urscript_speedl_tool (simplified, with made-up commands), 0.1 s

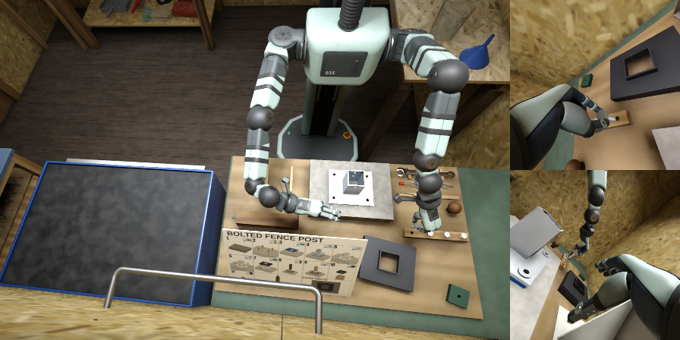R 147 975 244, 59 79 -16, 77 -61 -20, 81, tips 13 -10 103, 18 89 104, 3 90 105, -11 90 102. L 457 1019 204, -1 100 2, -38 -2 92, 6, tips 13 -25 104, 13 -49 105, 6 -38 53, -8 -35 47. Base. Camera 1136, -8 92 39, 100 9 0

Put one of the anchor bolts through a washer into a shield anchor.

right: speedl(in_tool([0.000, 0.000, 0.000, 0.00, 0.00, 0.00]), a=5)
right: rq_move(0)
right: set_thumb([0.000, 0.000, 0.000])
right: set_index([0.000, 0.000, 0.000])
right: set_middle([0.000, 0.000, 0.000])
right: set_ring([0.000, 0.000, 0.000])
left: speedl(in_tool([0.090, 0.110, -0.036, -0.14, -0.04, 0.65]), a=5)
left: rq_move(255)
left: set_thumb([0.000, 0.000, 0.000])
left: set_index([0.000, 0.000, 0.000])
left: set_middle([0.000, 0.000, 0.000])
left: set_ring([0.000, -0.010, -0.009])
set_base([0.000, 0.000, 0.00])
